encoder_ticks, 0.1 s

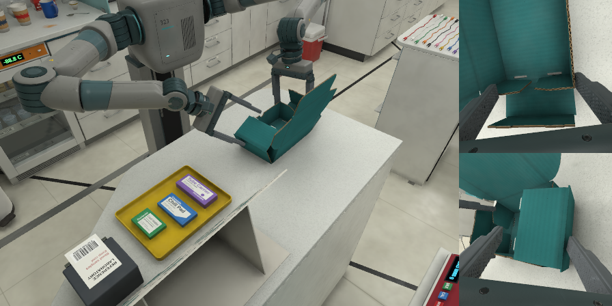R joints 96 54 -101 114 -83 29 -117, 639 -111 103, 37 72 -59, 5 -65 -76, 101. L joints 109 27 -108 101 96 -74 -13, 637 102 77, 17 -1 -99, -98 -9 -17, 119. Torso joints 636. Base. Camera 1212 -675 718, -57 48 -67, 66 75 -2
3143,2665,901,3347,1102,2382,715,101,3293,2354,815,3197,3142,1205,1899,119,636,0,0,2048

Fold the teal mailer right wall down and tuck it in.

3131,2652,899,3348,1083,2359,739,90,3276,2350,814,3172,3163,1202,1872,118,635,0,0,2048
